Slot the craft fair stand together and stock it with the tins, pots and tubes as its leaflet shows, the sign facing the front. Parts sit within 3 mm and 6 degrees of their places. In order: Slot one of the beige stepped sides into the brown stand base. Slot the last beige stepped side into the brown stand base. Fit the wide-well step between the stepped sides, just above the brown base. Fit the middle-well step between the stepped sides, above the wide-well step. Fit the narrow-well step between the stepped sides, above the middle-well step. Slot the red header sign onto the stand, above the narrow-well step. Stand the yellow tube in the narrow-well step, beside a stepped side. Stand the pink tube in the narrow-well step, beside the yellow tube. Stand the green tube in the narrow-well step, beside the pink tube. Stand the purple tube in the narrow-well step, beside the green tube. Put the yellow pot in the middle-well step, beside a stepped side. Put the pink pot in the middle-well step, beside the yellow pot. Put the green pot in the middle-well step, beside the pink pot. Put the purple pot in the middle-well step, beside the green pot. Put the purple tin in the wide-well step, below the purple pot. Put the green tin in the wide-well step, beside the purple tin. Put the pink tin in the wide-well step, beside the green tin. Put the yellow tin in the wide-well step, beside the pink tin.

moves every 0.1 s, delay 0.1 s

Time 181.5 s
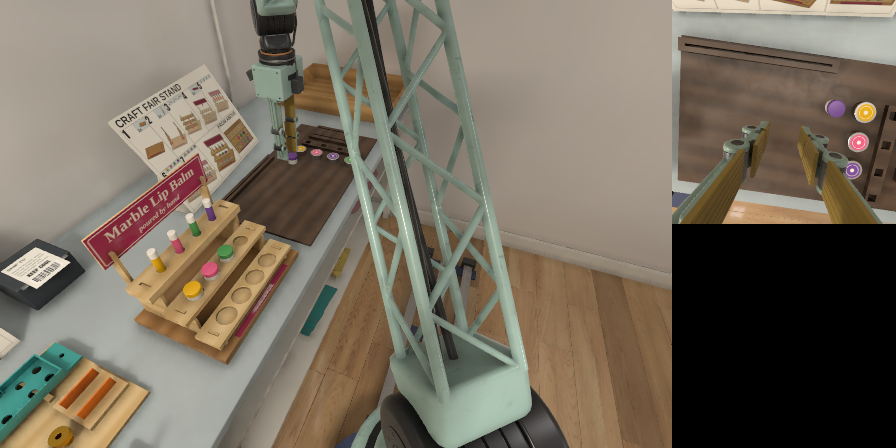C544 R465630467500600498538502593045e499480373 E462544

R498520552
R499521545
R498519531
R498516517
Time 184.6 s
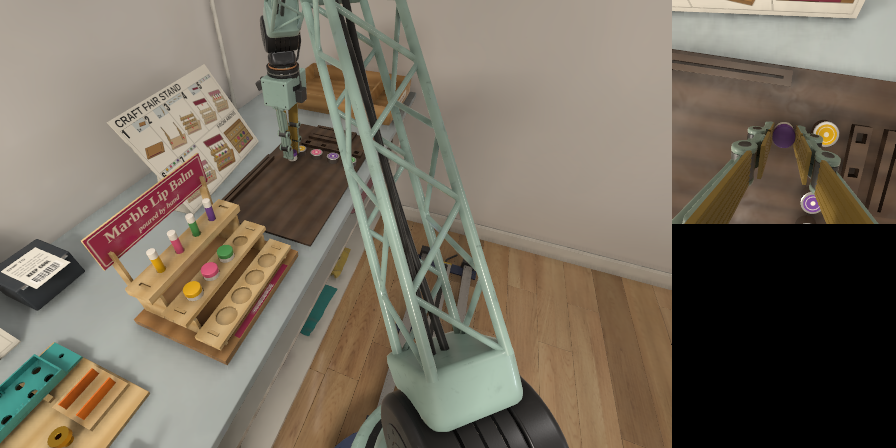C544 R464644485500600500538500593031e496499391 E462544

R503478448
R502481445
R501483444
R499485444
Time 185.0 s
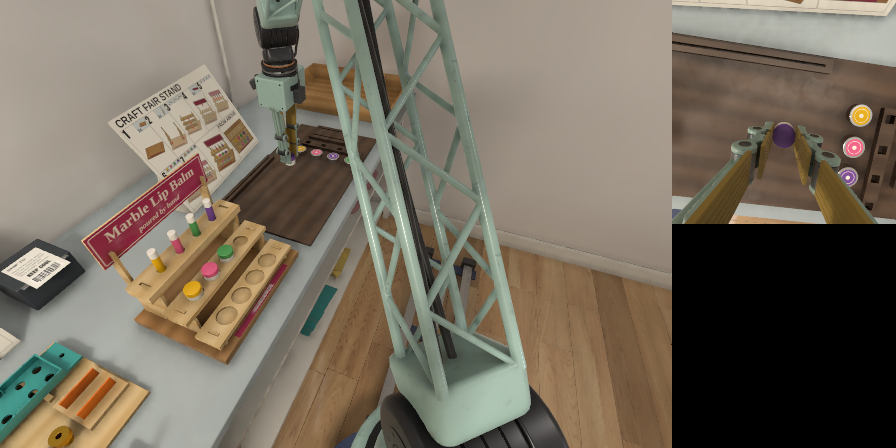C544 R465635464499600503538498593031e498482375 E462544

R498486444
R497486444
R495488444
R492489444
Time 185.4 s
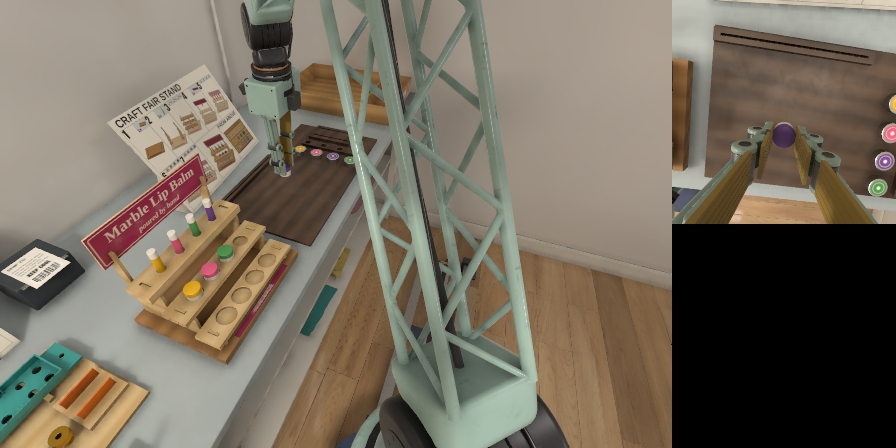C544 R464629441499600503538498593031e499469358 E462544

R490490444
R489490444
R487492444
R485493445
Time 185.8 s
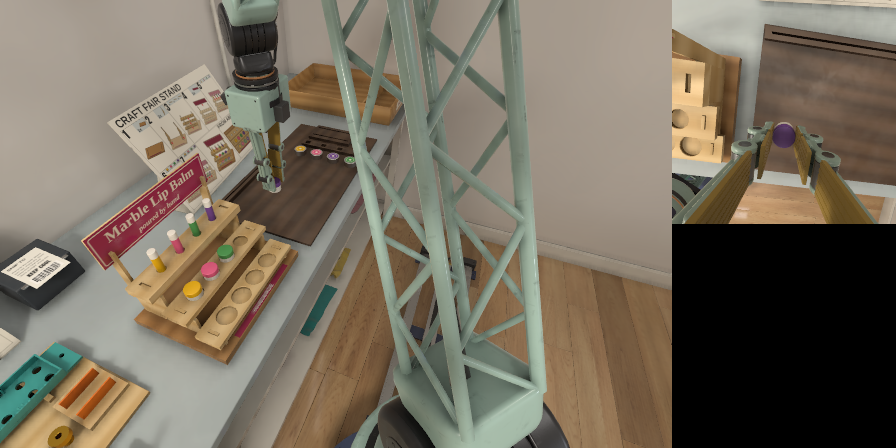C544 R460625418500600503538498593031e500460342 E462544

R483495445
R481496445
R479499446
R479503451
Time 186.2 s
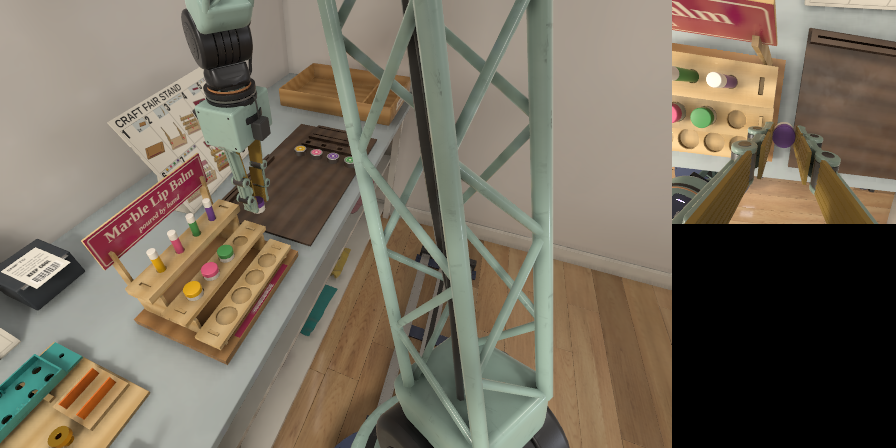C544 R453623395500600502538498593031e499453327 E462544

R480507458
R485511472
R492512485
R497508495
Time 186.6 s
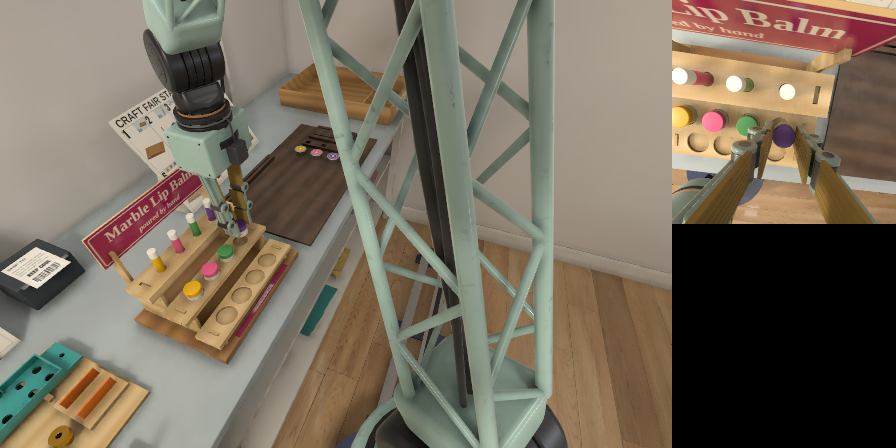C544 R447626380501600502537498593031e496451319 E462544

hold
hold
hold
R499504500
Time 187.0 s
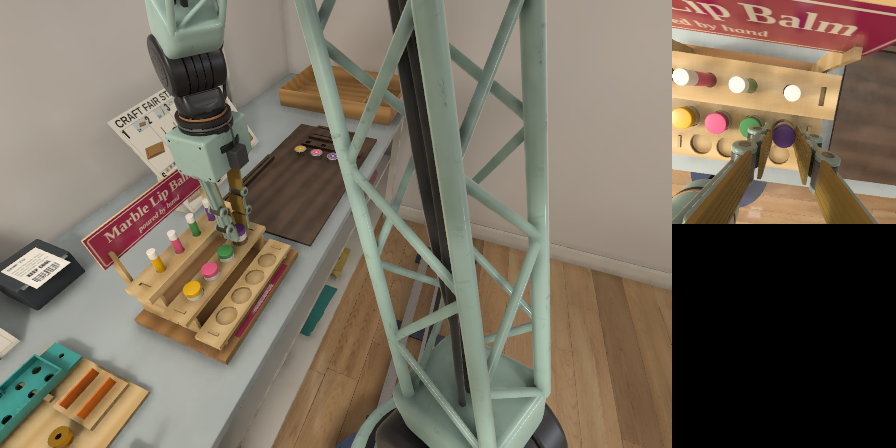C544 R446627379500600500538500593031e495452321 E462544

R499507500
R500508500
R500506500
R500506500
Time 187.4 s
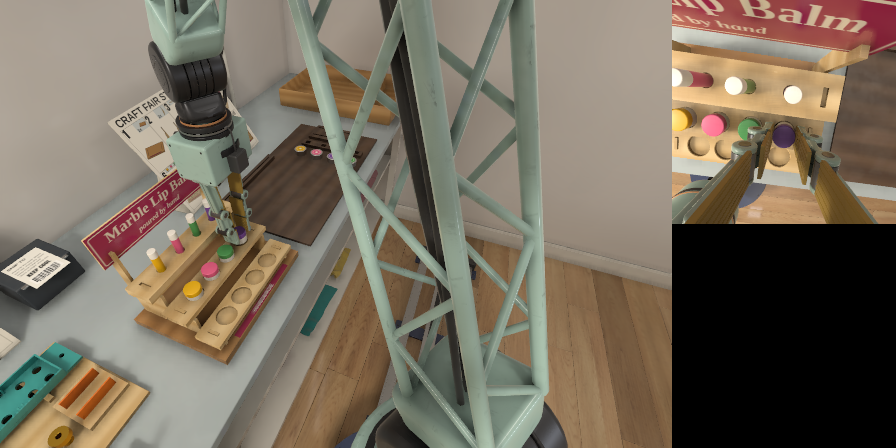C544 R446629379500600500538500593031e493453322 E462544

R500507500
R500505500
hold
hold
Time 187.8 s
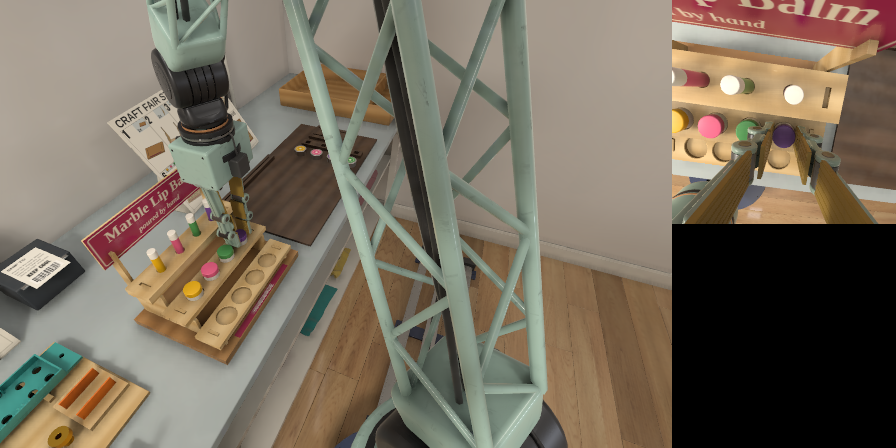C544 R446632379500600500538500593031e492454324 E462544

R500501500500501500510
R500501500500501500507
R500501500500500500500
hold
R500499500
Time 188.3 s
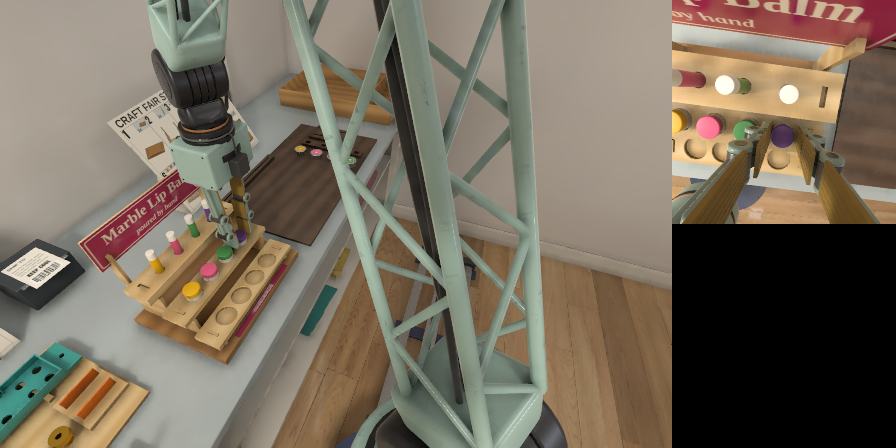C544 R446632379500600500538500592039e492454324 E462544

R500493500
R501487502
R506480512500502500500
R512477524500504500500
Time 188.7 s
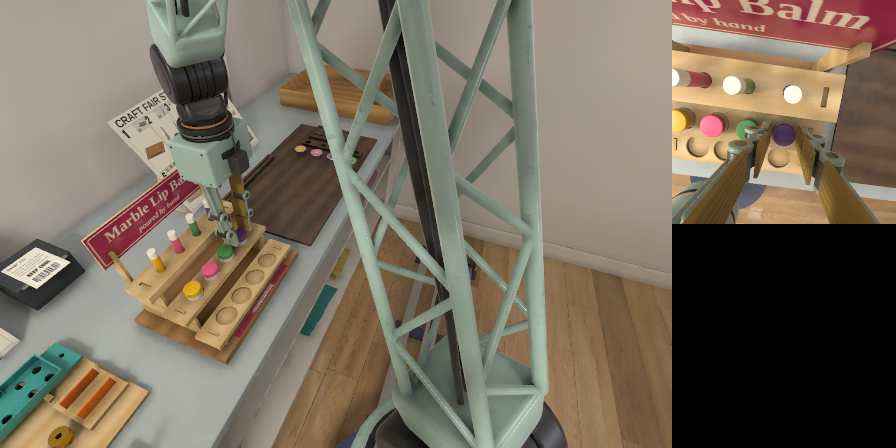C544 R446629380500600500538500593039e493453322 E462544

R519482537500506500500
R523491546500507500500
R525498552500508499500
R526500553500508499504
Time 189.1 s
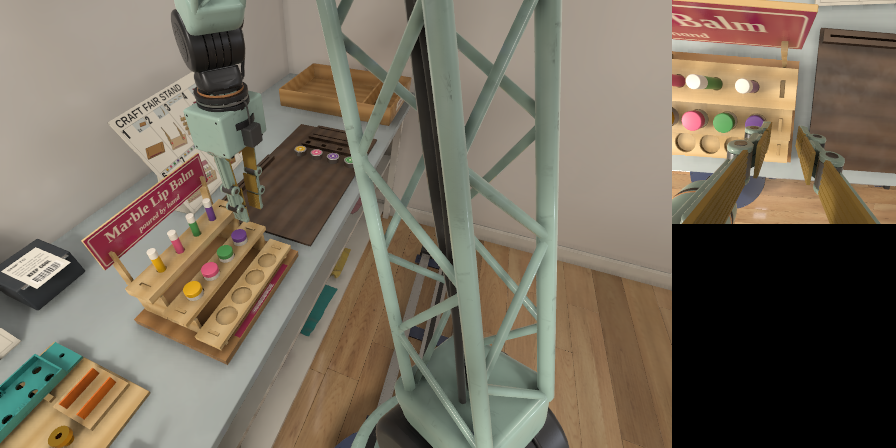C544 R453622393499600500545501589039e499452325 E462544

R526502552501508499500
R526504552502508499507
R526505552502508499500
R526506552502507498504
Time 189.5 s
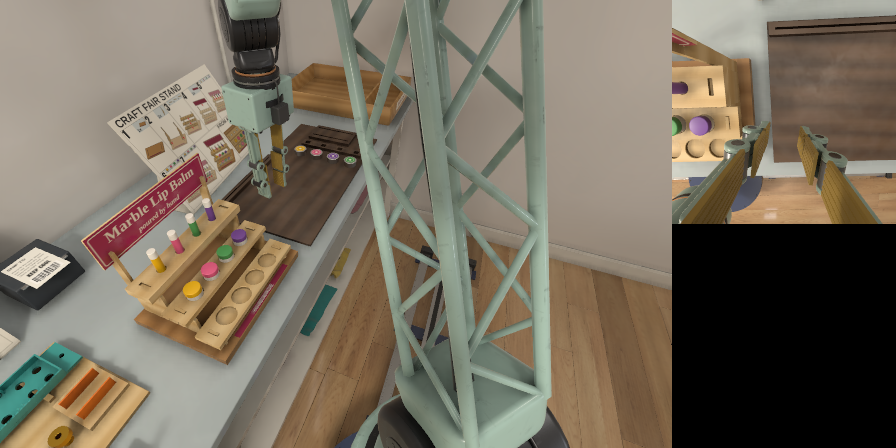C544 R463622415499600498555502584046e502457338 E462544

R526506551502507498500
R525507552502508499503
R526508552502508499500
R526510552502508499500
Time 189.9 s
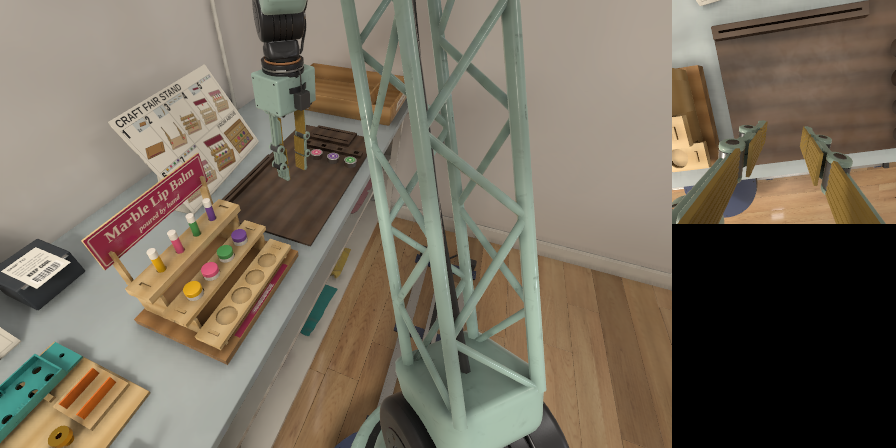C544 R474624436499600498563502578053e505464352 E462544

R525510551503508499500
R526511552503508499500
R526512551502507499500
R526514551502507499500
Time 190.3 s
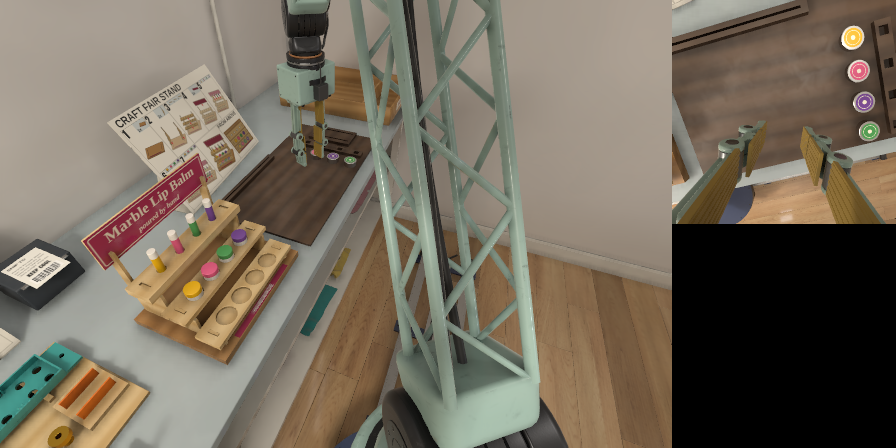C544 R484628457499600498571502570053e509473367 E462544

R525515551502508499500
R524517549503508499500
R522520545503507499500
R519521538503506499500
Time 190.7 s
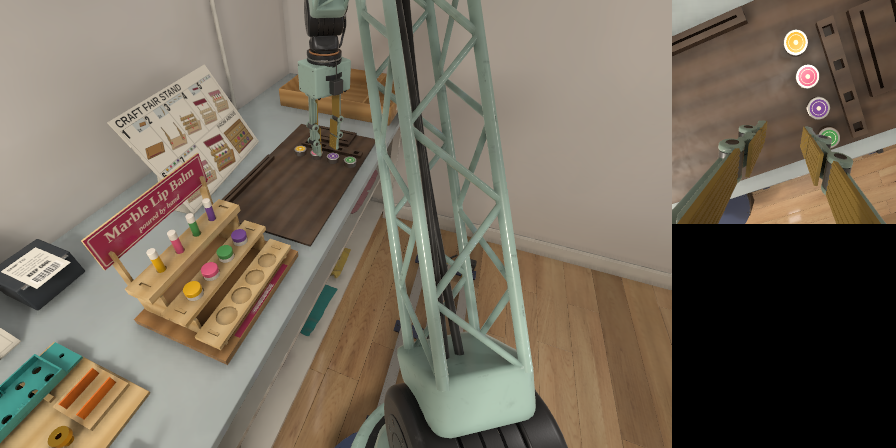C544 R494634477499600498579502562053e514485382 E462544

R513519527
R507516514502502499500
R502509505
hold
